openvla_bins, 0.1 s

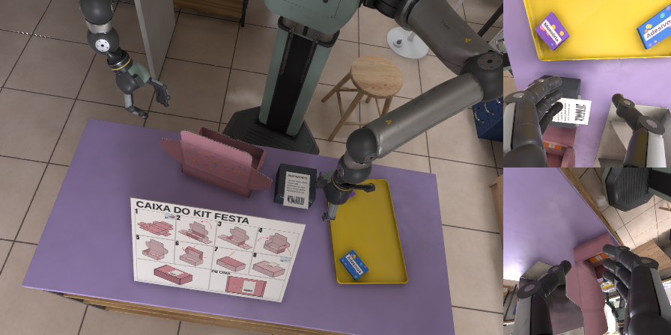R -293 -180 1064, 33 60 73, 68 -69 26, 49, tips 0 -34 145, 23 32 147, 0 32 147, -23 32 147. L 216 97 1042, -9 42 91, -10 90 -42, 78, tips 0 49 145, 23 -47 147, 0 -47 147, -23 -46 147. Base. Camera 1899, 10 -44 -89

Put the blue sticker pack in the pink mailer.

128 128 128 128 128 128 99 128 128 128 128 128 128 128 128 128 128 128 128 141 145 121 126 137 149 158 128 128 128 128 128 128 128 128 128 128 128 128 128 128 128
